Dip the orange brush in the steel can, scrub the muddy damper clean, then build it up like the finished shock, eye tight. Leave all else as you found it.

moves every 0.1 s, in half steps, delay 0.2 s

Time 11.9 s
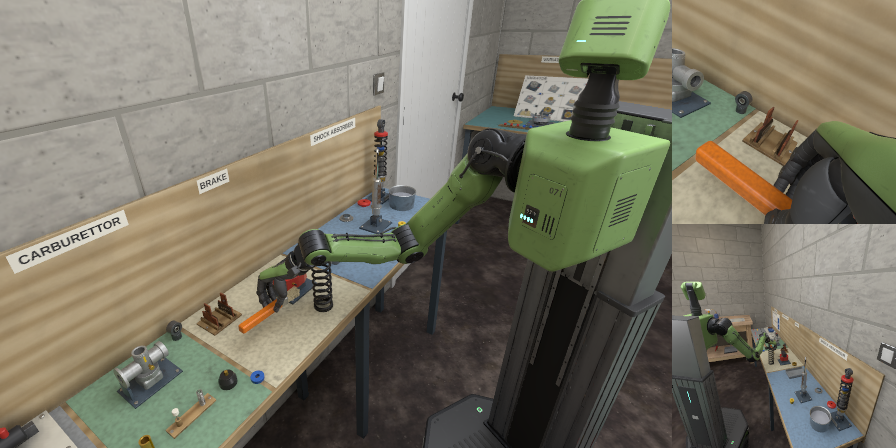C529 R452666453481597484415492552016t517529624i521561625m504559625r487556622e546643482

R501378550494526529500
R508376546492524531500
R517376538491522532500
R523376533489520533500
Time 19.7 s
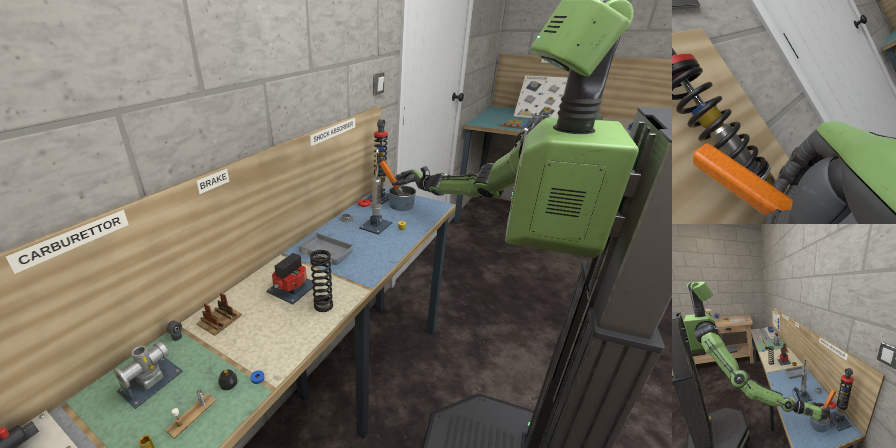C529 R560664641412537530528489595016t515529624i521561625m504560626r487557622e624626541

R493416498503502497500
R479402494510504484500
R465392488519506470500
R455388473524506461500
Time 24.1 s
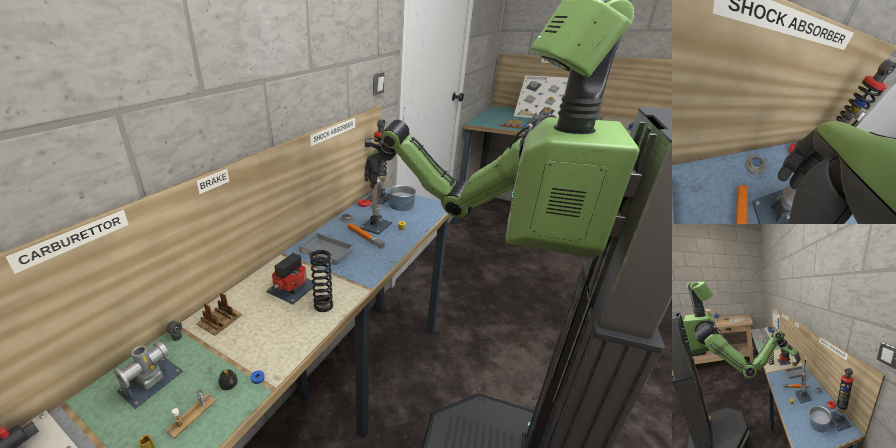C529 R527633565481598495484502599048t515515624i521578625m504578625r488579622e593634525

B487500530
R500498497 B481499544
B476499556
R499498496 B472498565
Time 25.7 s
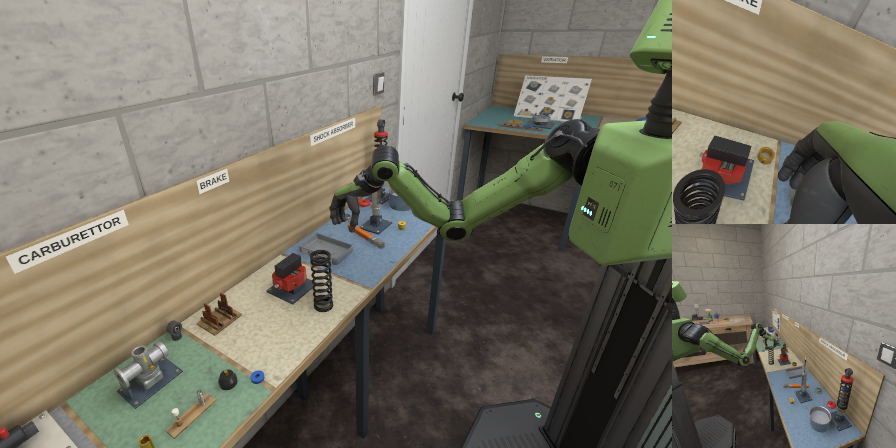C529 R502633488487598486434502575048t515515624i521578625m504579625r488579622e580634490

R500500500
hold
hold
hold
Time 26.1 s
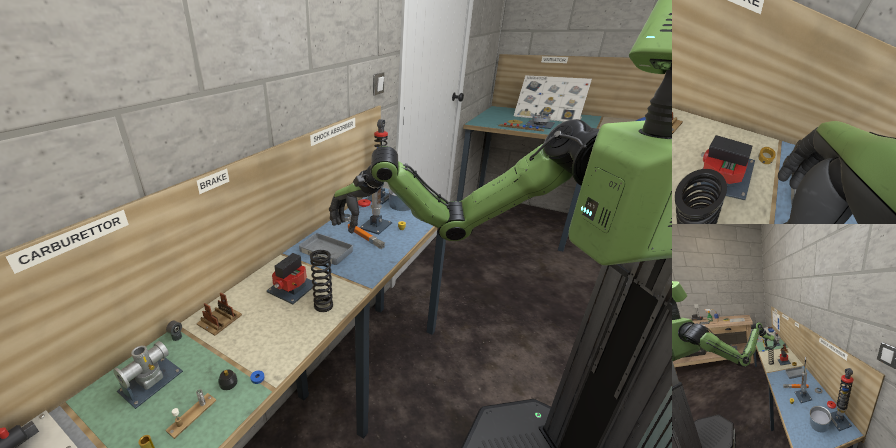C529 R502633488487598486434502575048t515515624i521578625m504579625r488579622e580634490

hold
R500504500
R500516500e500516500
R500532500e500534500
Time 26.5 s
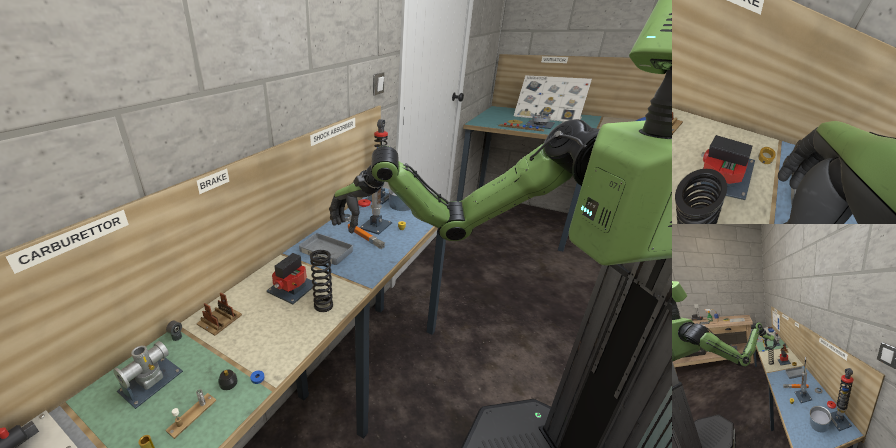C529 R502633488487598486434502575048t515515624i521578625m504579625r488579622e580634490

R500544500e500544500
R500552500e506548500
R500548500e503546500
R502544499e500544500
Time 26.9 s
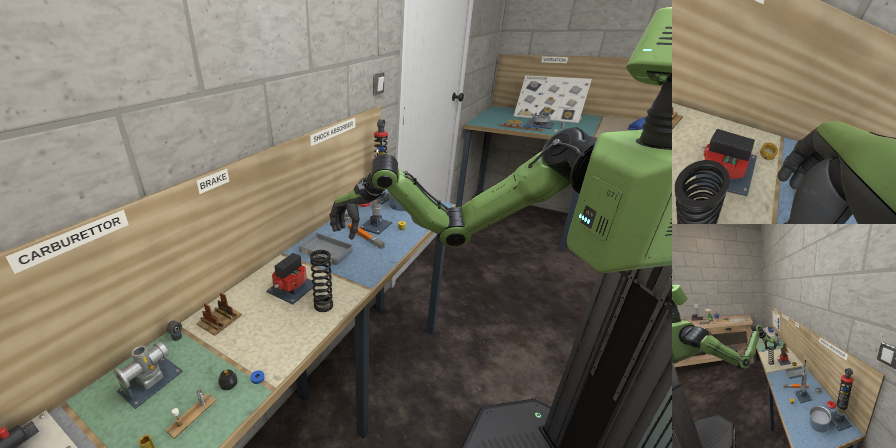C529 R502639488487598486434502575048t515515624i521578625m504579625r488579622e580640490

R499540498e500542500
R500542500e500540500
R500540500e500540500
R500540500e500542500
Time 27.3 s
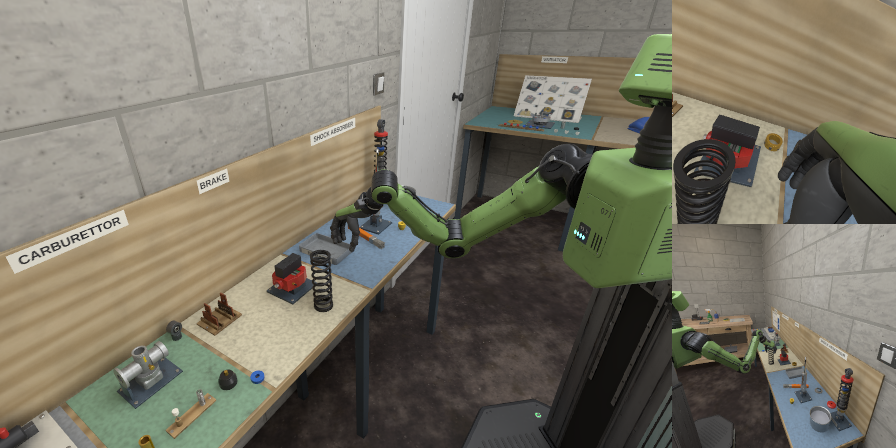C529 R502650488487598486434502575048t515515624i521578625m504579625r488579622e581649490

R500540500e500542500
R500540500e500540500
R500532500e497536500
R500520500e492528499
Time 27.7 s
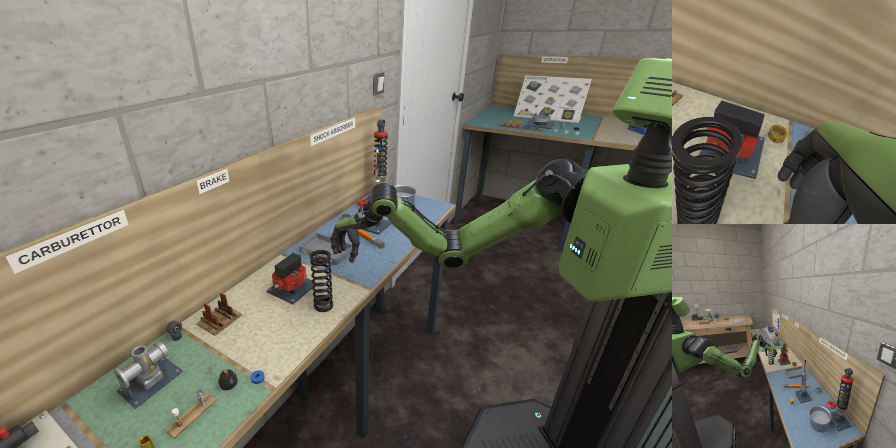C529 R502658488487598486434502575048t515515624i521578625m504579625r488579622e581658490

hold
hold
hold
hold
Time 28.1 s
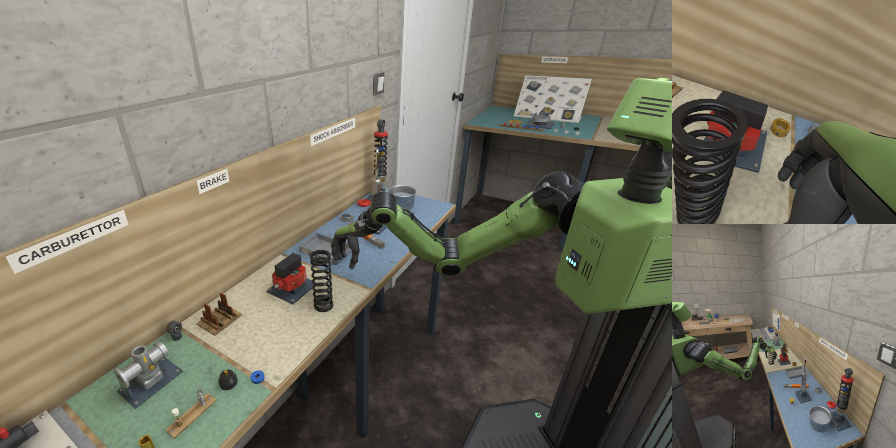C529 R502663488487598486434502575048t515515624i521578625m504579625r488579622e580664490

hold
R500508521499510498500
R500514545497522497500
R500522571496536495500
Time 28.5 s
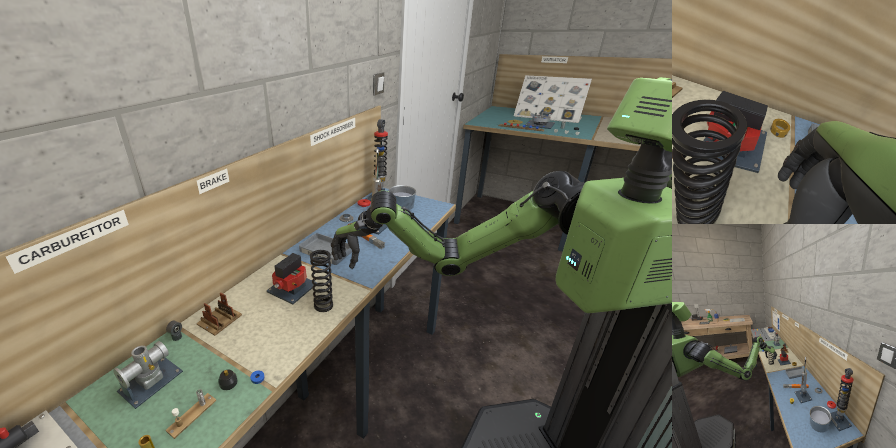C529 R502663488487598486434502575048t515515624i521578625m504579625r488579622e580664490

R502524591495546497500
R507524603496552498500
R513522607499552498500
R522518611500552500500
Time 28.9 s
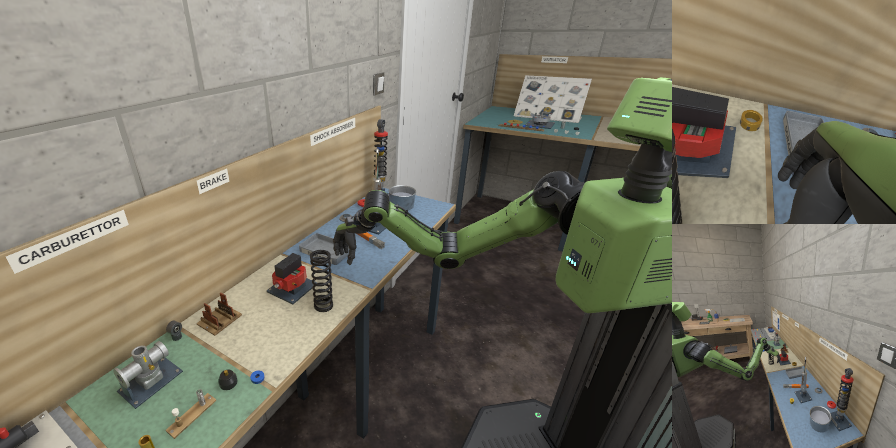C529 R502667502486598487455506589048t515515624i521578625m504579625r488579622e580661497

R526514612501554502500
R530512611503554503500
R536508609504552502500
R542504609505552503500
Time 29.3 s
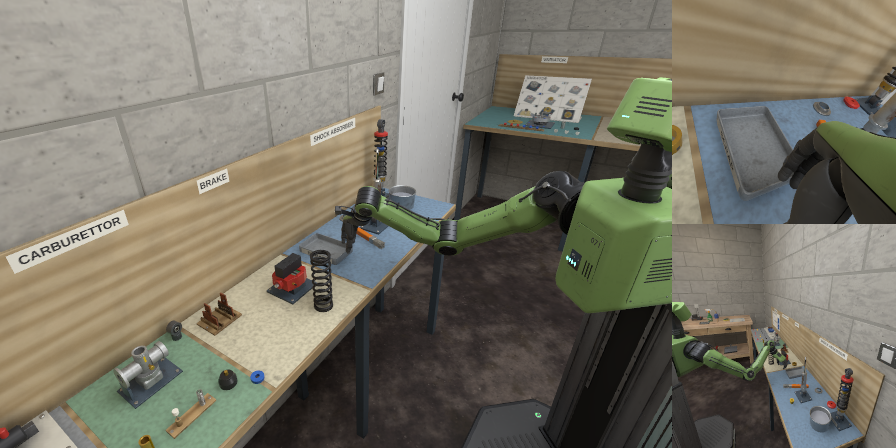C529 R505671525482598492492507599048t515515624i521578625m504579625r488579622e582656507

R546500608507552505500
R550496604508552506500
R552492597511548506500
R548492580510540505500
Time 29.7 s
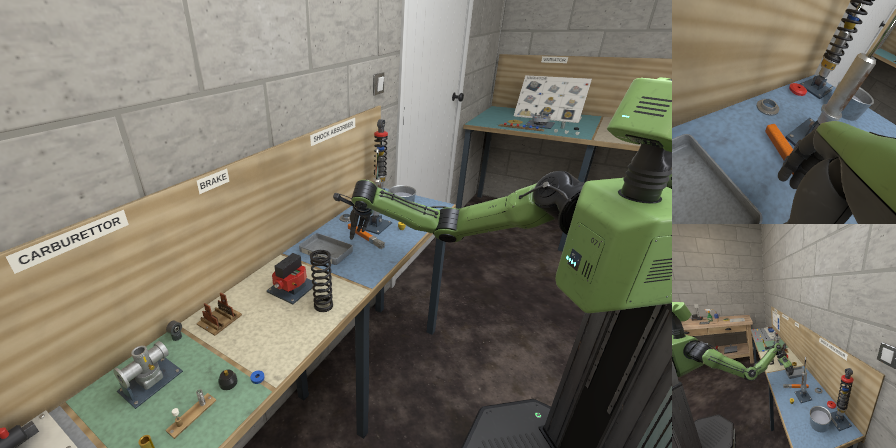C529 R513672549478598503531504595048t515515624i521578625m504579625r488579622e585650515

R539492561507532505500
R527494537505522503500
R515496521504512502500
hold
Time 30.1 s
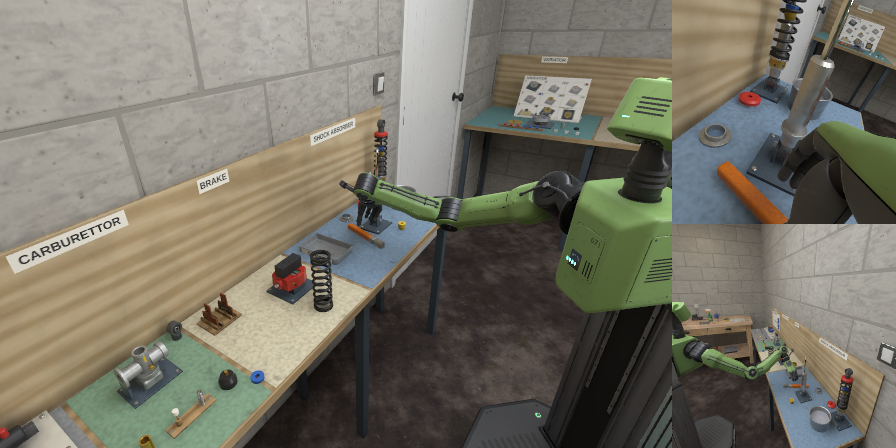C529 R522671567477596515558501582048t515515624i521578625m504579625r488579622e588645522

hold
R502500499
hold
hold
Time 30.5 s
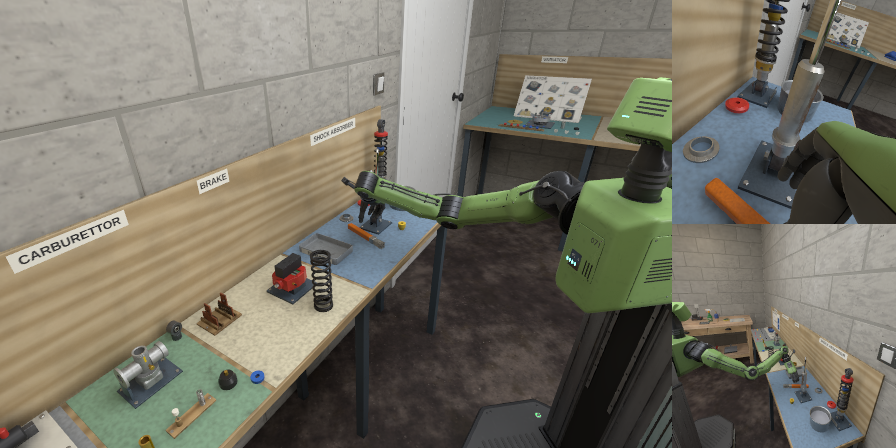C529 R524670570477596518562500578048t515515624i521578625m504579625r488579622e588644523

hold
R497522500497496497500
R497544500495494494500
R497560500496496495500
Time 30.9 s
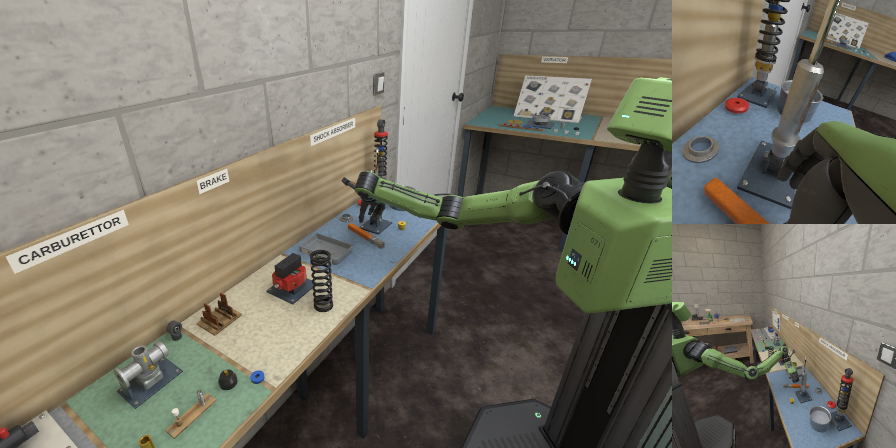C529 R524670570477596518562500578048t515515624i521578625m504579625r488579622e588644523

R497564500499496498500
R499558498500496500500
R502546499500496500500
R500532500
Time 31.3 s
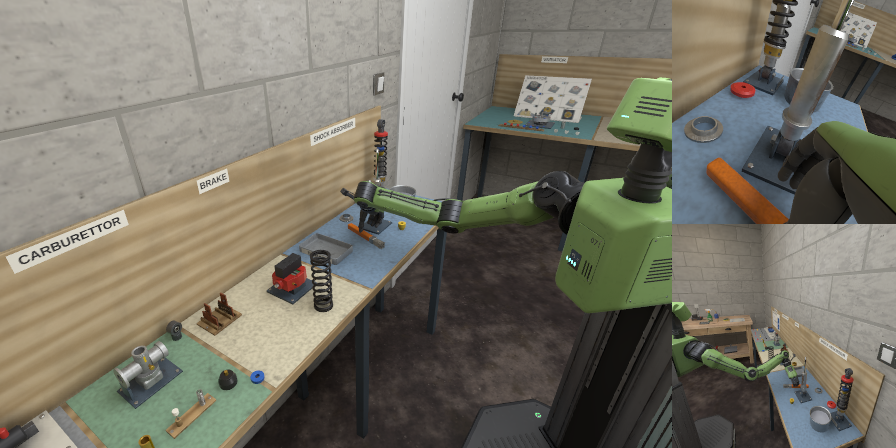C529 R523682570479597515559500581048t515515624i521578625m504579625r488579622e589647521

R500520500500498500500
hold
hold
hold
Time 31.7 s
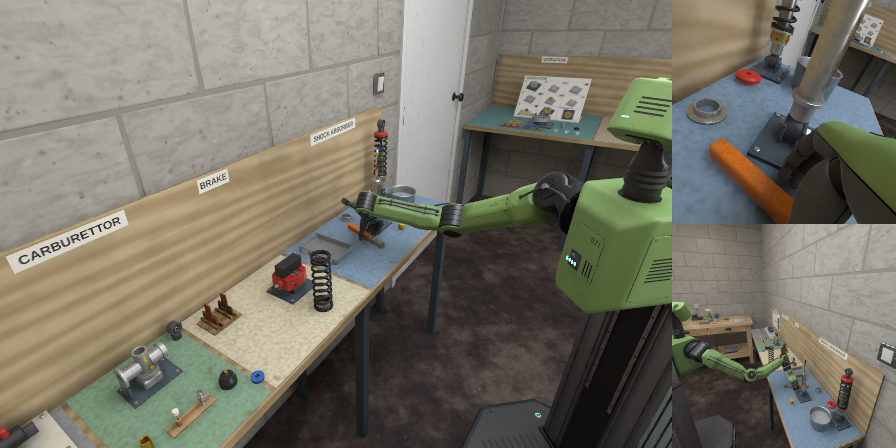C529 R523689570479597515558500582048t515515624i521578625m504579625r488579622e589650519

Rt500505500i500496500m500496500r499496500
Rt500506500i500495500m500495500r500495500
Rm500495500r500495500
Rt500505500i500496500m500495500r500495500
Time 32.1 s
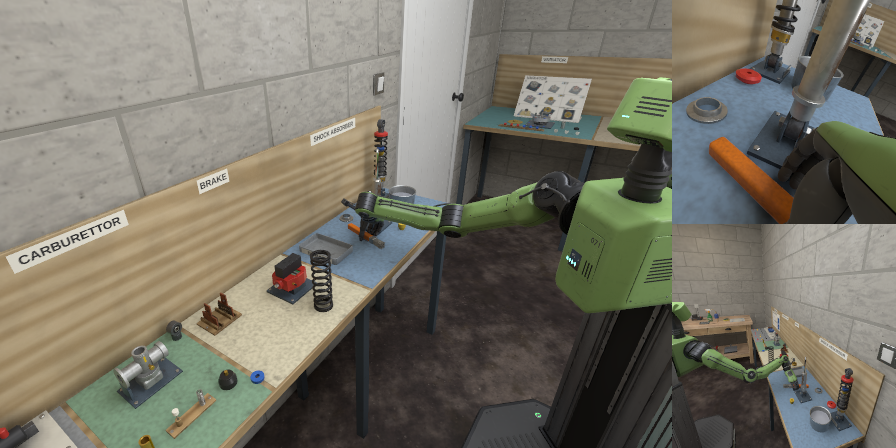C529 R523689570479597515557500582046t515516624i521577625m504578625r488578622e590650519

Rt500504500i500496500m500495500r500495500
Rt500504500i500496500m500495500r500495500
Rt500504500i500496500m500495500r500495500
Rt500504500i500496500m500495500r500495500
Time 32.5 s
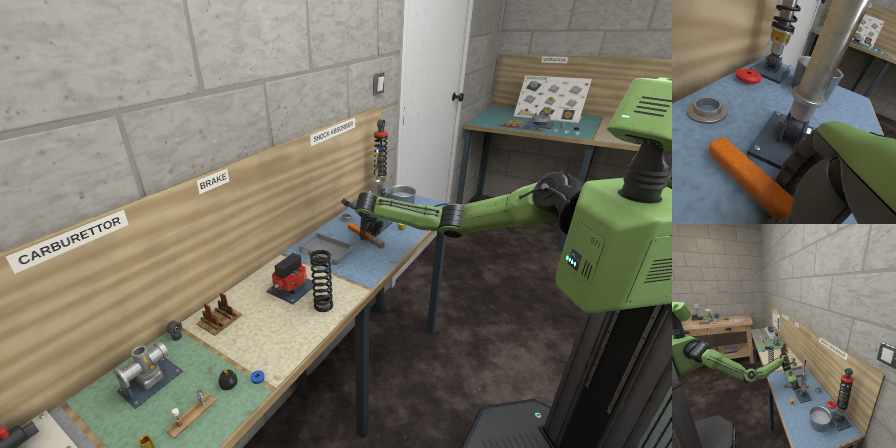C529 R523689570479597515557500582033t515523624i521571625m504571625r488572622e590650519

Rt500505500i500496500m500495500r500495500
Rt500505500i500496500m500495500r500495500
Rt499500500i501500500m500495500r500495500
Rt500499500i500501500m500495500r500495500
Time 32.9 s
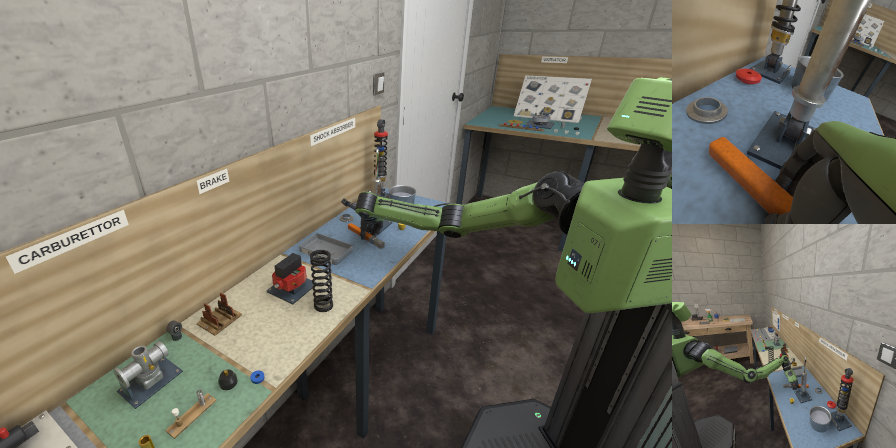C529 R523690570479597515557500582023t515527625i521567625m504564625r488565622e590650519

Rm500495500r500495500
Rt501509498i500495499m500499499r500497500
Rt502521494i500489497m501497498
Rt503530489i499484495m501494496
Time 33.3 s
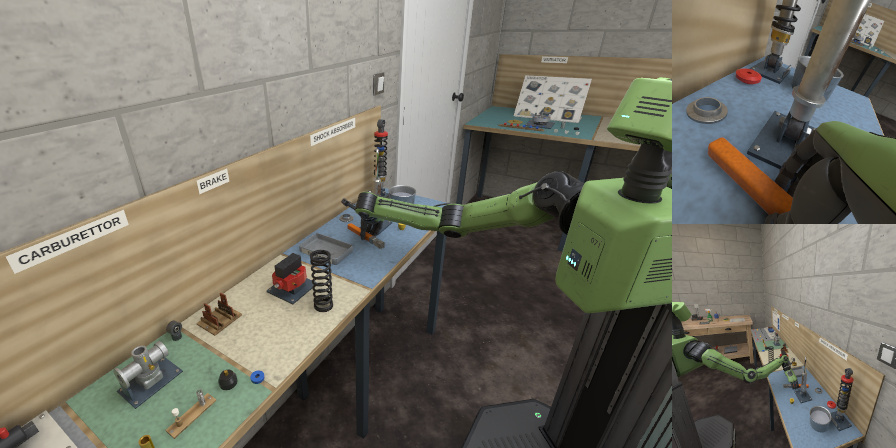C529 R523689570479597515557500582022t515526625i521567625m504560626r488559622e590650519

Rt502529489i499483495m501491496
Ri499483494m500490495
Rr500495498
hold
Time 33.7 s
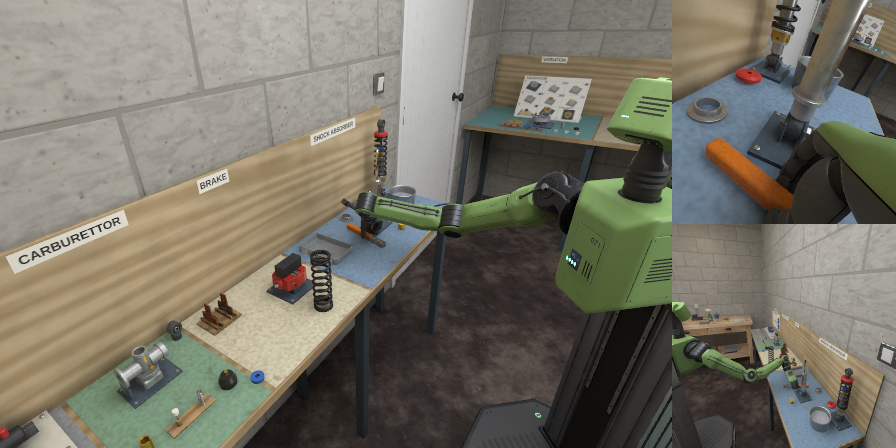C529 R523690570479597515557500582017t516531624i521565625m504561625r488558622e590650519

hold
R500480500t503528489r501498499
R497458497
R486442483500492500500
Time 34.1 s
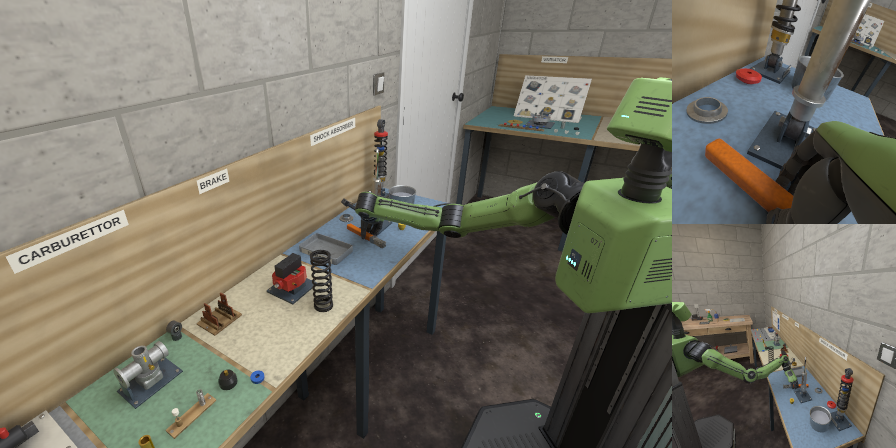C529 R523690570479597515557500582017t515531624i521565625m504561625r487556621e590650519

R473440465497484500500
R453452440492472499500
R439466418489462499500
R435470406489456499500
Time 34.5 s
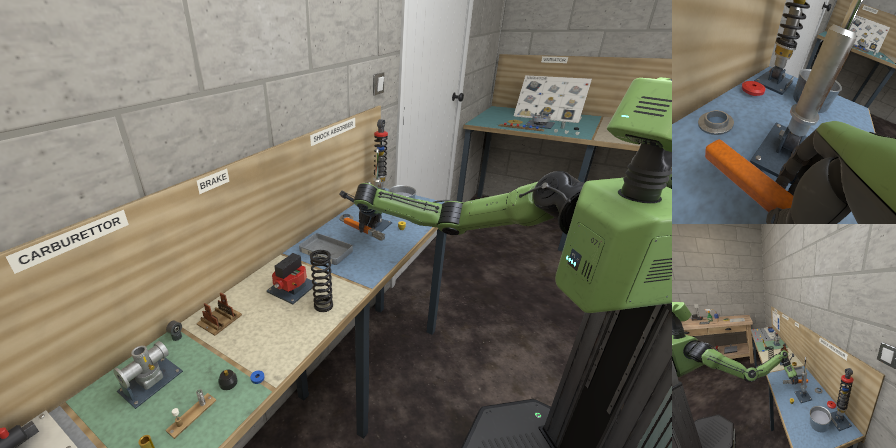C529 R520679567478597513553500585016t515531624i520565625m504561625r488557621e588647520

R435466403490454501500
R438460403491454502500
R442454405494454502500
R446448404495454504500
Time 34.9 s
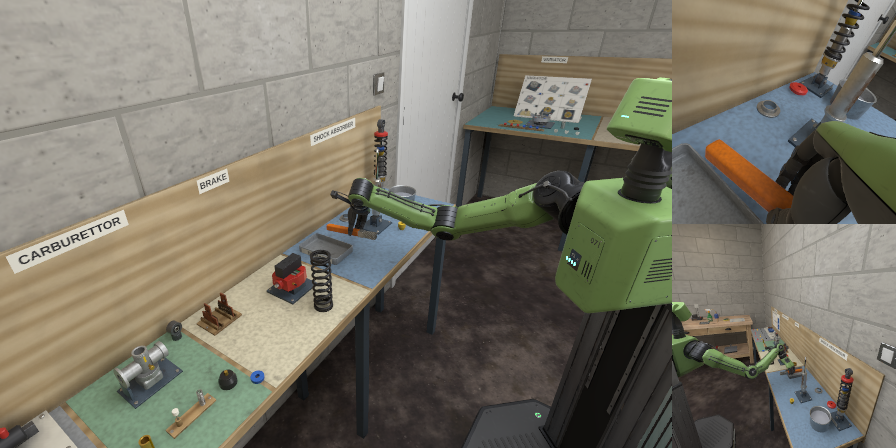C529 R508672547477597499525507597016t515531624i520565625m504561625r488557621e582649513

R452444404497454503500
R456440403498454504500
R460436402501454507500
R466432403504454507500
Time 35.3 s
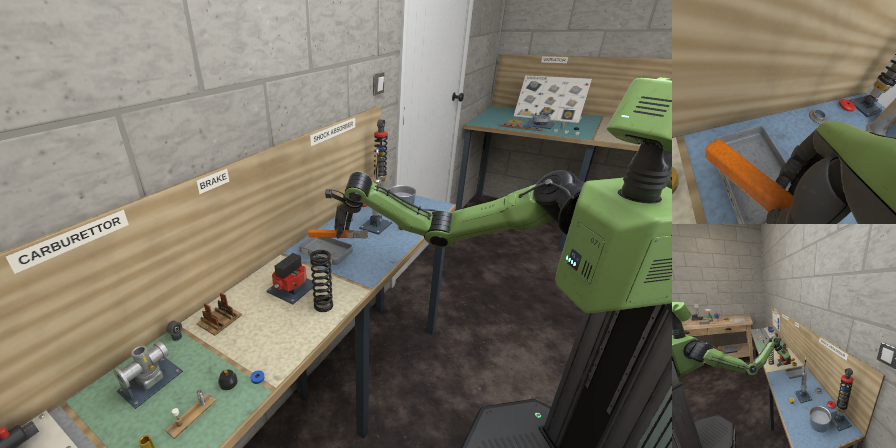C529 R496660524478597487487511599016t515531624i520565625m504561625r488557621e573648502

R473430407505454509500
R480436419507460508500
R485446434505468506500
R491464455504478505500
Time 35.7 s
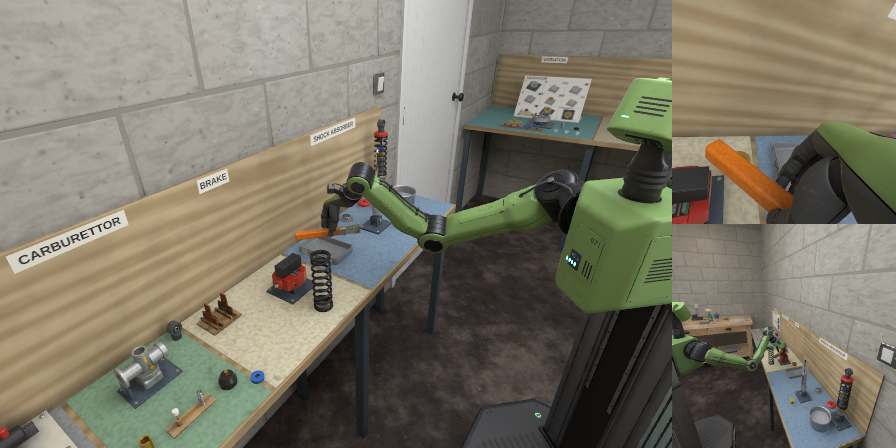C529 R490647506478596483458507590016t515531624i520565625m504561625r488557621e568647495

R493480474501488504500
hold
R499496496
hold
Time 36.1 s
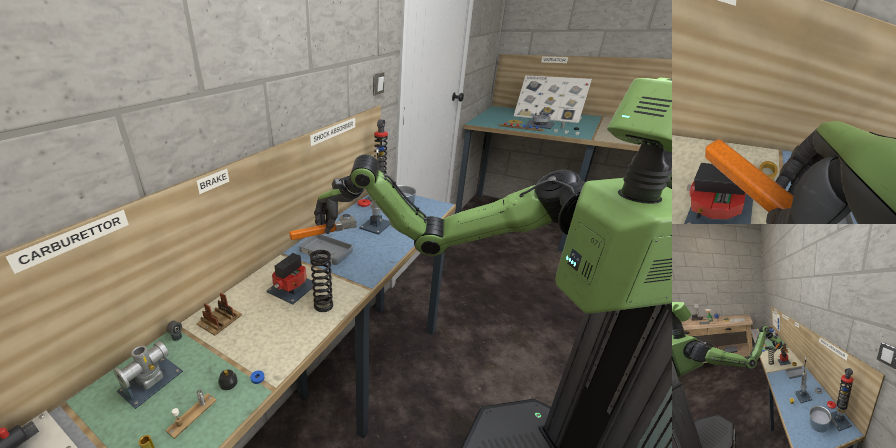C529 R488639496478596482442502582016t515531624i520565625m504561625r488557621e565646490

R500498500500500500500
B500500499
B500500492
B500500479
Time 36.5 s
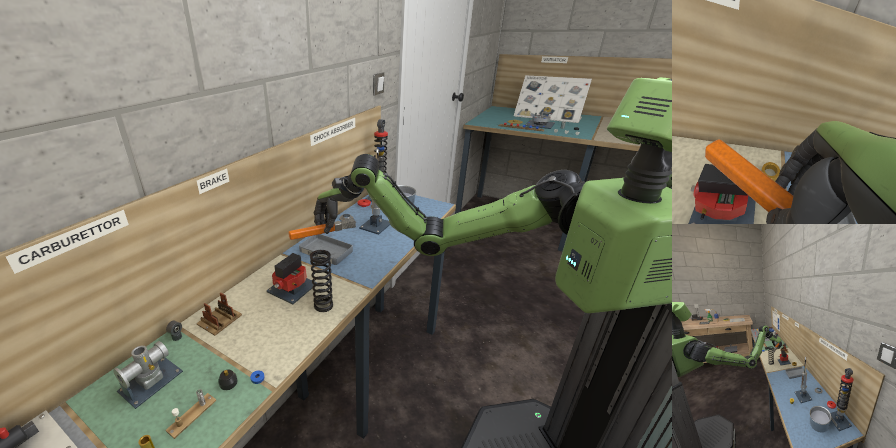C529 R488639496478596481442502581016t515531624i520565625m504561625r488557621e565646490

R501500502 B500500463
R503500503 B500500449
R503500503 B499500438
B499500431
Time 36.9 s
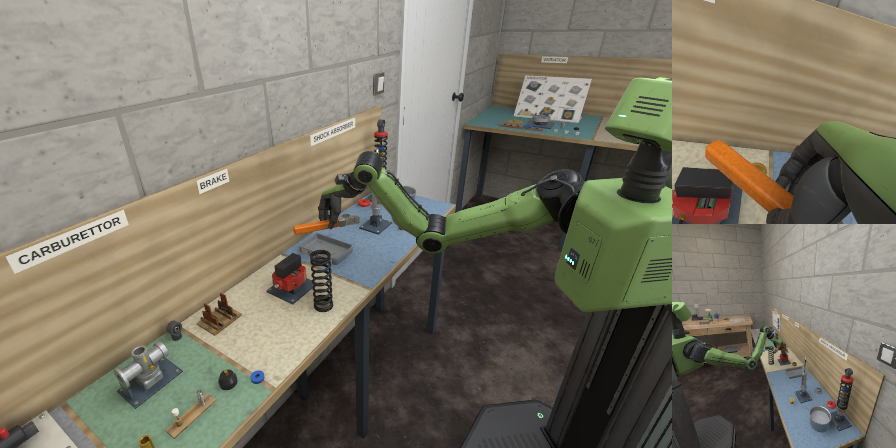C529 R494639508476596483448502586016t515531624i520565625m504561625r488557621e571646499

B499500427
B499500427
R500498500500500500500 B499500430
B499500436
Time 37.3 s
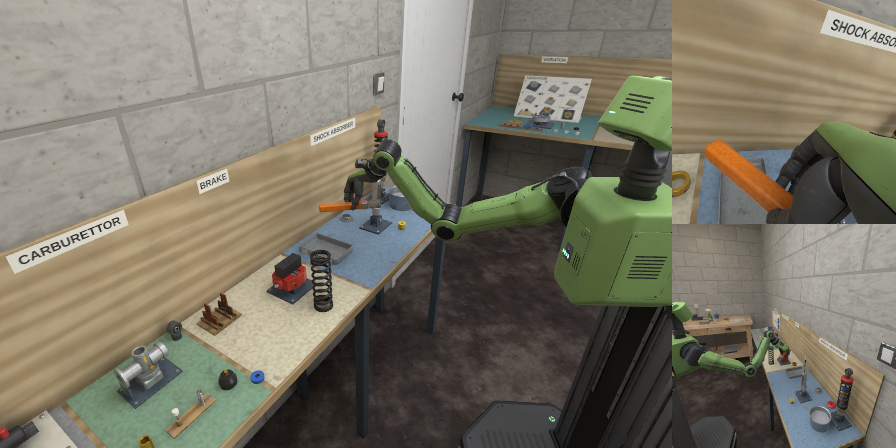C529 R512639536474596488465502594016t515531624i520565625m504561625r488557621e584646511

B499500446
B499500459
R499500498 B499500473
R497500497 B499500488
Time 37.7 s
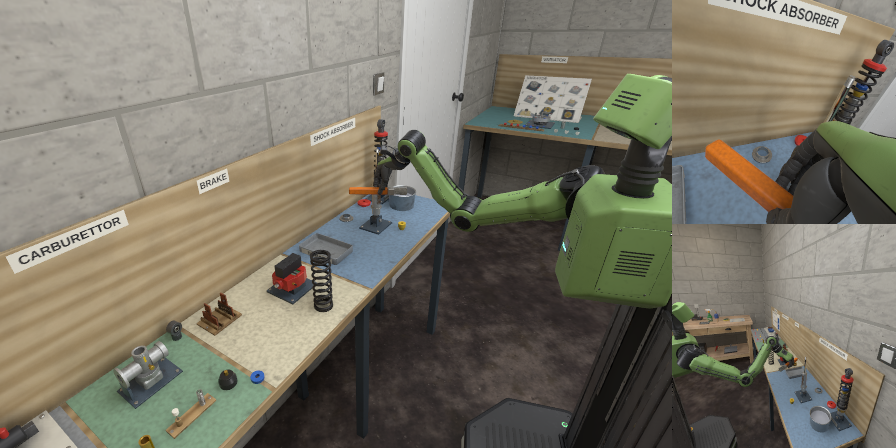C529 R538639564472596494485502599016t515531624i520565625m504561625r488557621e605645525

R497500497
hold
hold
hold
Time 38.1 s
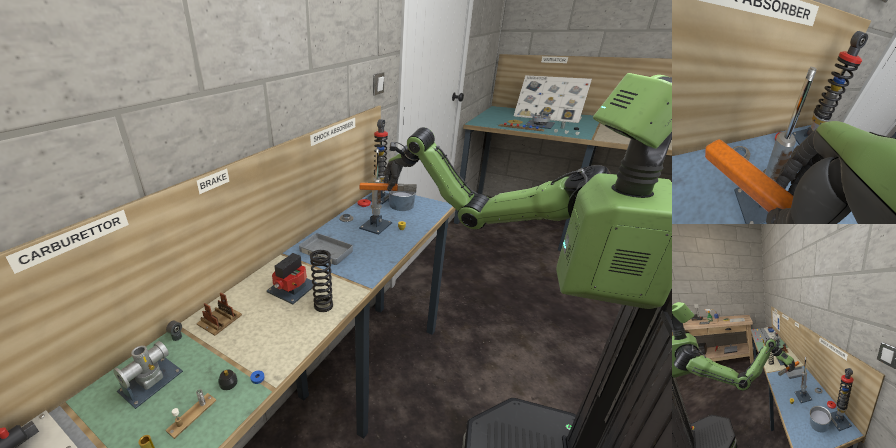C529 R543639567472596494488502599016t515531624i520565625m504561625r488557621e607646526

R477506504499486493500
R451512511500472484500
R435518517500460479500
R430522520503454476500
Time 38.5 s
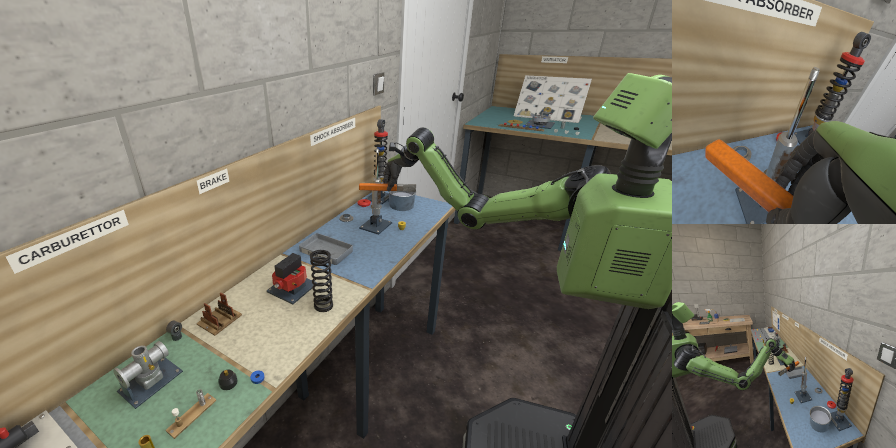C529 R541639568474596493484503599016t515531624i520565625m504561625r488557621e606645525

R434526525506452479500
R441526527510454484500
R457520521509466489500
R475512514508480493500
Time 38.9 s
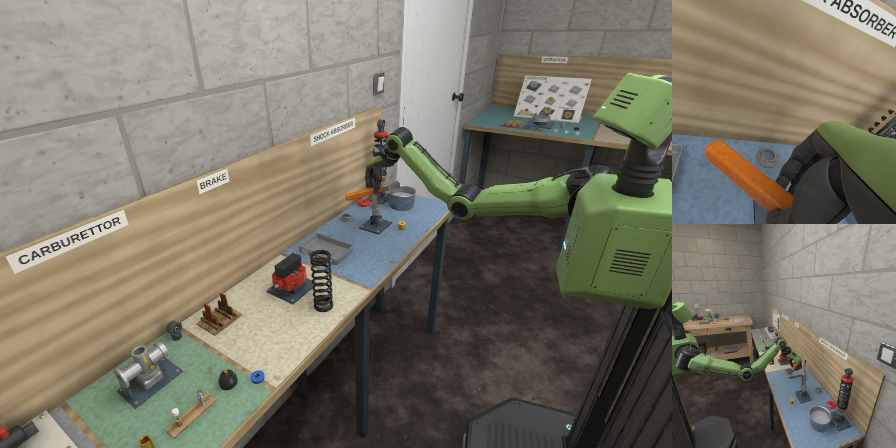C529 R528644572493599489455506589016t515531624i520565625m504561625r488557621e597634523

R490506506504490499500
hold
hold
hold
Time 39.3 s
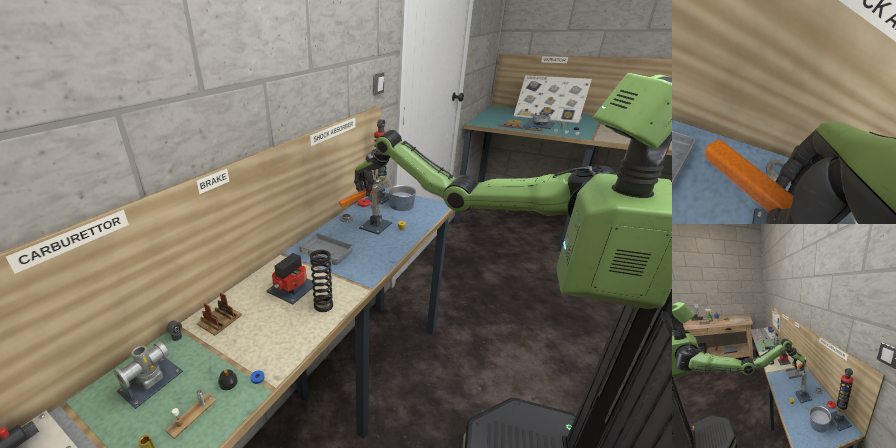C529 R522647575500600494440505580016t515531624i520565625m504561625r488557621e594628522

R489498518500498500500
R482500534499494498500
R485508532
R492524518500498500500
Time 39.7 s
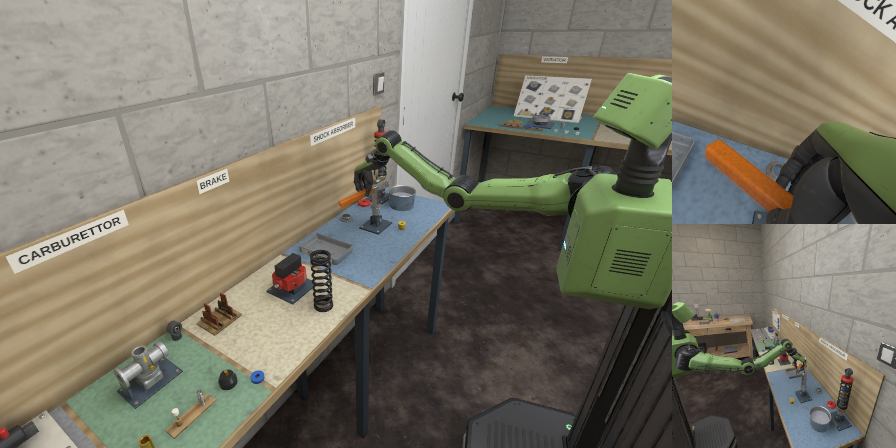C529 R521647578500600494439505579016t515531624i520565625m504561625r488557621e592622523

R497552508501502502500
R498578504t500528489i500483494m501491497r499499500
R497594503500502500500
R496586501500502500500
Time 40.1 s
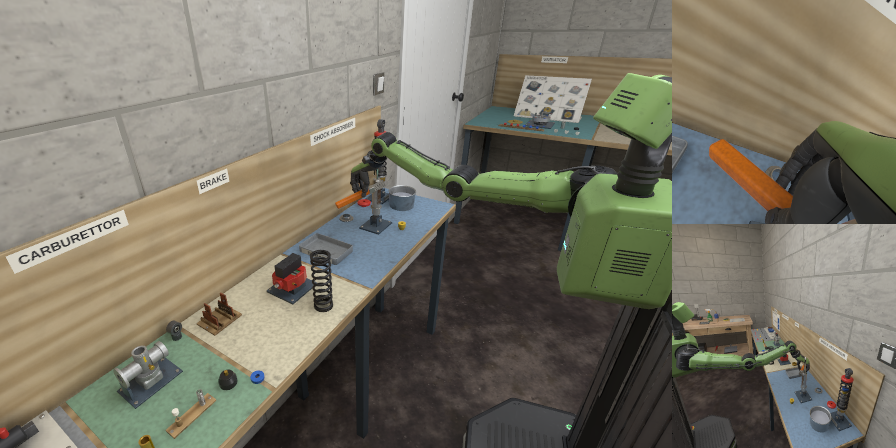C529 R519653581500600493438505578016t516531624i520565625m504560624r488556621e592621523

R497558500
R498520501
R497470500
R499430498500498500500
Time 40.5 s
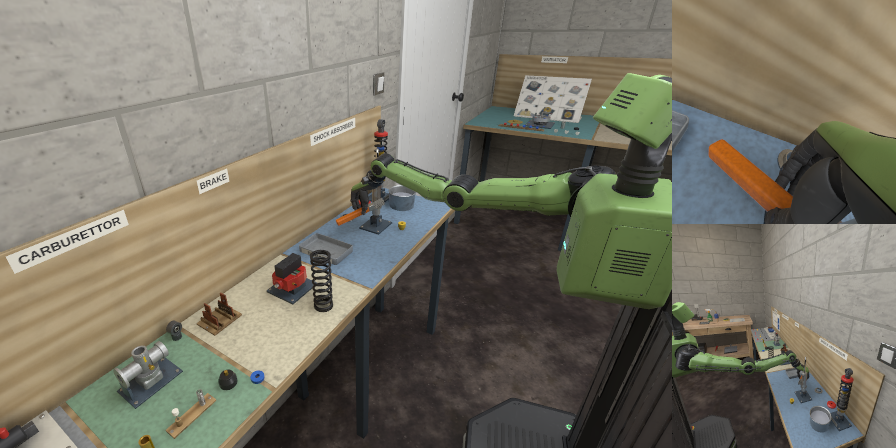C529 R519670581501600493439506579017t516530624i521565625m504560625r487555621e593627522

R499408498500496500500
R502408499500496500500
R502428499500496500500
R500458500
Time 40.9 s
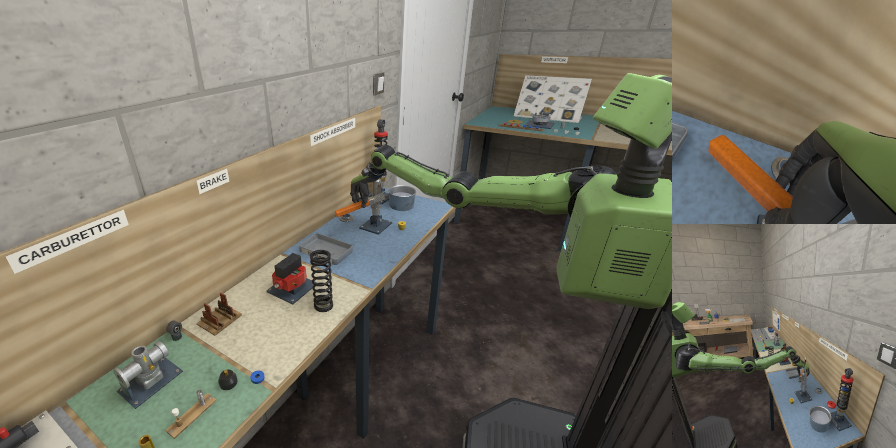C529 R519659581500600494439505579017t516530624i521565625m504560625r487555621e593624523

R498510501
R497554503500502500500
R497584503500504500500
R497590503
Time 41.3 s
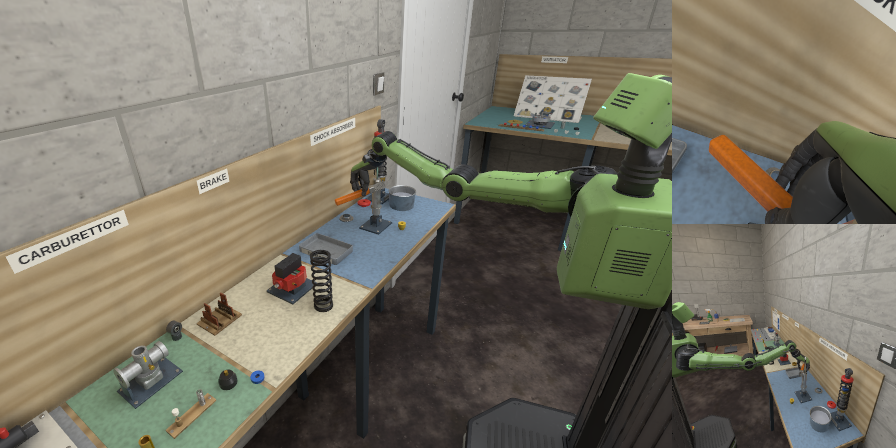C529 R519651581500600494438505578017t516530624i521565625m504560625r487555621e592620524

R497576503t498528489r501500500
R497550500
R497502500
R497454500
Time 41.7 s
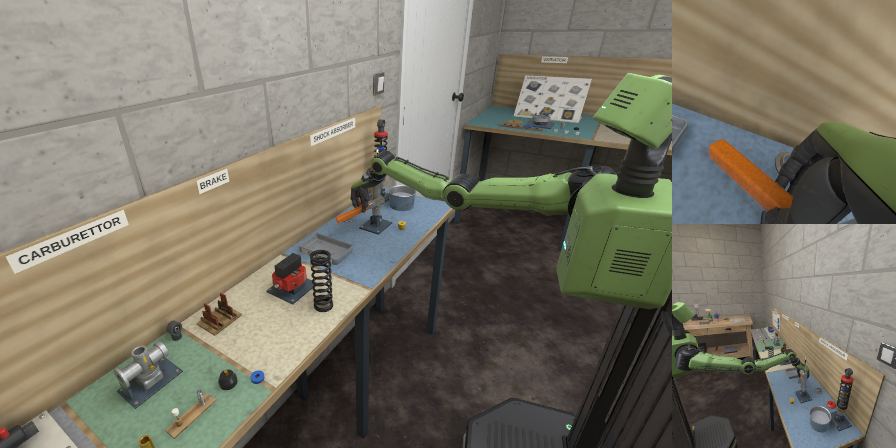C529 R519668581500600494439505579017t516530624i521565625m504560625r487555621e593627523

R497420500500498500500
R499408498500496500500
R502410499500494500500
R502430499
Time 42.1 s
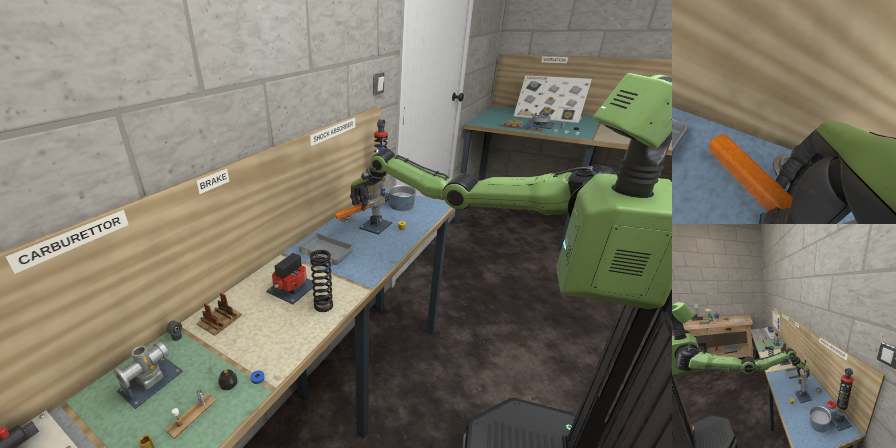C529 R519663581500600494439505579017t516530624i521565625m504560625r488556621e593625523

R500478500
R500528503500500500500
R498570504499502498500
R495586504500504500500
